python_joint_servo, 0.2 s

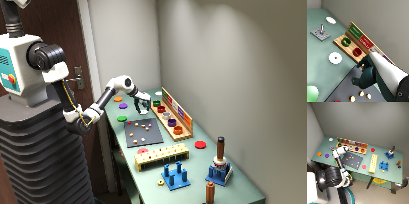R joints 0 11 113 -7 -81 31, 426 -325 74, 0 0 -100, 88 -47 0, 20, tips 15 23 124, 15 71 125, 6 43 74, -10 40 66, -21 39 59. Torso joints 443. Base. Camera -712 -1261 873, 71 54 -46, 58 -81 -6
arm.servo_j([-0.004, 0.199, 1.978, -0.124, -1.406, 0.533])
arm.gripper.move(0.020)
arm.move_thumb(0.015, 0.023, 0.124)
arm.move_index(0.015, 0.071, 0.125)
arm.move_middle(0.006, 0.043, 0.074)
arm.move_ring(-0.010, 0.040, 0.066)
arm.move_little(-0.021, 0.039, 0.059)
torso.move(0.443)
base.move(0.000, 0.000, 0.000)

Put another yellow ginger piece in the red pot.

arm.servo_j([-0.184, 0.258, 2.105, -0.111, -1.371, 0.619])
arm.gripper.move(0.019)
arm.move_thumb(0.015, 0.022, 0.124)
arm.move_index(0.016, 0.071, 0.125)
arm.move_middle(0.007, 0.044, 0.074)
arm.move_little(-0.021, 0.040, 0.059)
base.move(0.000, 0.000, 0.001)
